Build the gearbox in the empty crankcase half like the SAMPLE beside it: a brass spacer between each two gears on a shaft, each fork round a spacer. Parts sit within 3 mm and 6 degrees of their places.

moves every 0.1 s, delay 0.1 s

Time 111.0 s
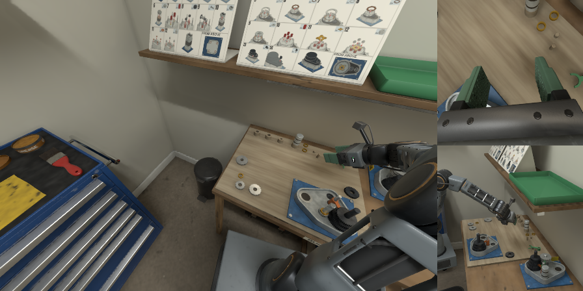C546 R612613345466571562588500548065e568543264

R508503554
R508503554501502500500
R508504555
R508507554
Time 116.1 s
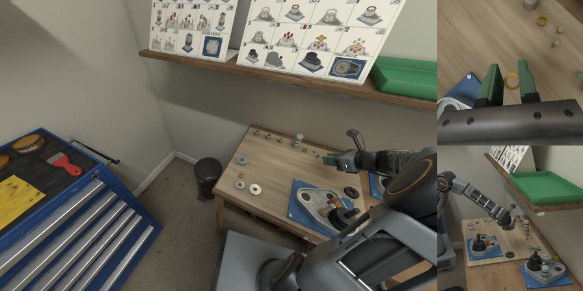C546 R611621341467570563588500547023e570544266

R493482452
R493484452
R493486450500499500500
R493490449500498500500
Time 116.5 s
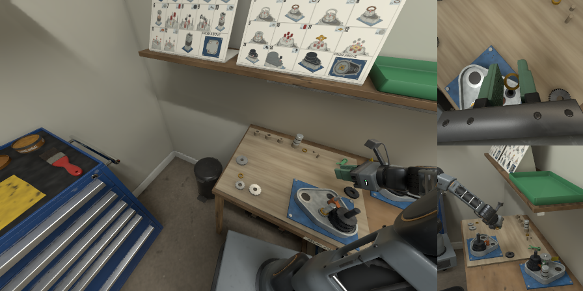C546 R608613319466571562587500549023e560539253

R493494450
R494498454
R495501461499499500500
R496502471
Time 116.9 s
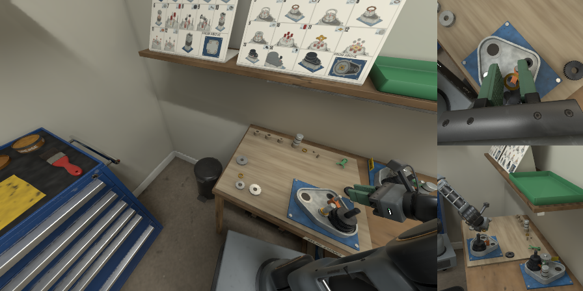C546 R605611299465570562587499550023e550537246

R497502481499499500500
R499501491
hold
hold
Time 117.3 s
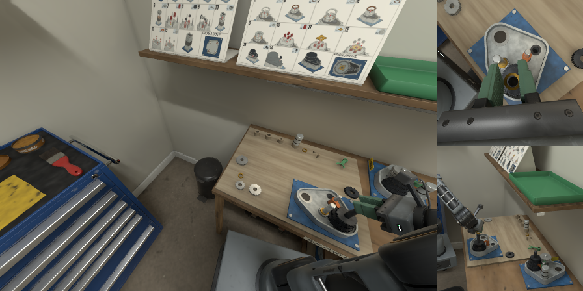C546 R603611291464571561586500551023e547537245

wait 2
R501502500
R501504499
R500506499
R500509500
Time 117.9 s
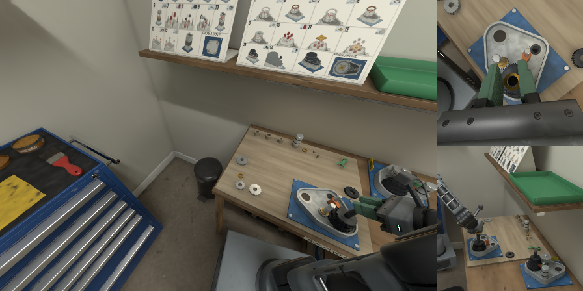C546 R604612291464571561586500551023e548537245

R500514500
R500519500
R500522500
R500523501
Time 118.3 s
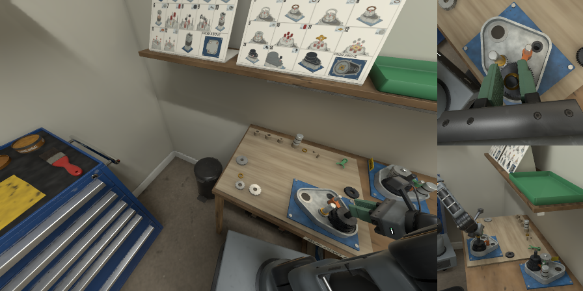C546 R604618291464571561586500551023e551537246

R501518501
R500511500
R500506499
hold
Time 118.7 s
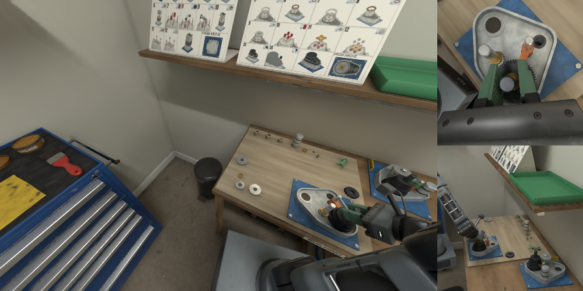C546 R604626291464571561586500551023e556537247

hold
R500500500500500500540
R500500500500500500540
R500499500500500500540
R501497500500500500538
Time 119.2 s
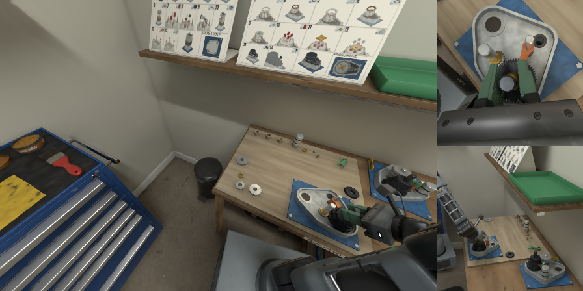C546 R604626291464570561586500551027e557537247

R502488496
R505481492499498500500
R515485487499489500500
R524494486500478500500
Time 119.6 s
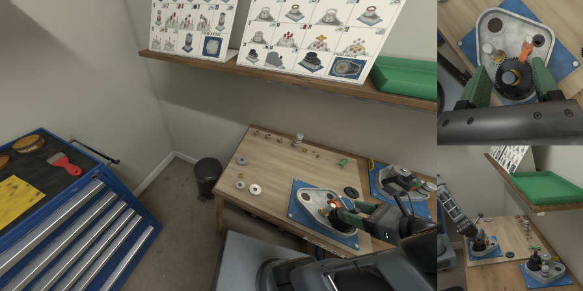C546 R605622290464571560586500552063e555537246

R524503499500468500500
R519509514500461500500
R517512522500457500500
R517512522500457500500
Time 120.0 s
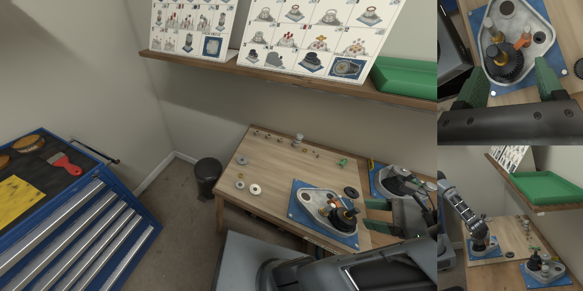C546 R614622289440571538554500584065e574542252

R517512522500457500500
R518513522500458500500
R519512522500457499500
R519512522500457499500
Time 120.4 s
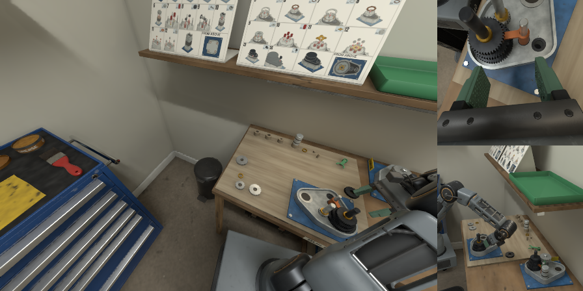C546 R622627298429570493490500599065e589555267

R520512522500457499500
R521512522500458500500
R520511521500462500500
R517510518500466499500
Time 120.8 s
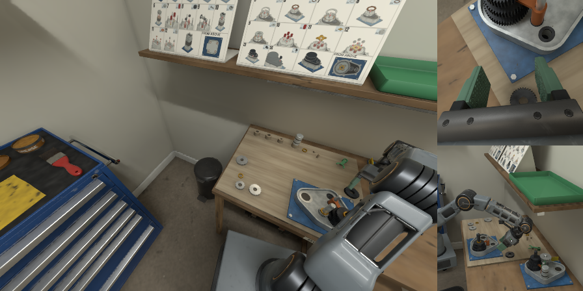C546 R632633308449570451431500572065e594569283

R513506513500475499500
R509503508500484499500
R505502504501492500500
R501501501501498500500
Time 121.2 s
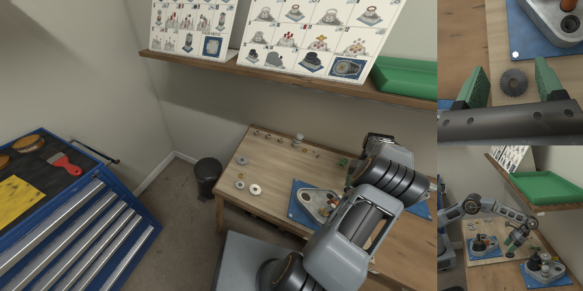C546 R638636314472570434408500539065e593575291

hold
hold
R500510500
R501521500
